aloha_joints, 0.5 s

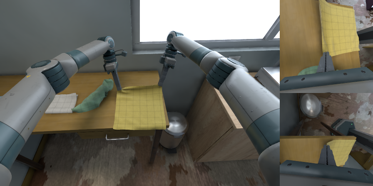R joints 73 15 -71 40 91 -100 -63, 712 -158 902, -36 25 -90, -93 0 37, 2. L joints 75 10 -82 41 95 -94 -58, 706 92 884, -34 -18 -92, -94 0 34, 2. Torso joints 765. Base. Head -3 49. Camera 136 -4 1487, 65 -3 -76, -5 -100 0
[1.316, 0.175, -1.428, 0.718, 1.661, -1.648, -1.005, 0.01, 1.281, 0.269, -1.243, 0.700, 1.587, -1.747, -1.106, 0.01, 0.765, 0.000, 0.000, 0.000, -0.050, 0.851]

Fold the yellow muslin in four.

[1.315, 0.178, -1.428, 0.723, 1.660, -1.650, -1.002, 0.00, 1.281, 0.268, -1.243, 0.698, 1.586, -1.748, -1.107, 0.00, 0.765, 0.000, 0.000, 0.000, -0.051, 0.851]
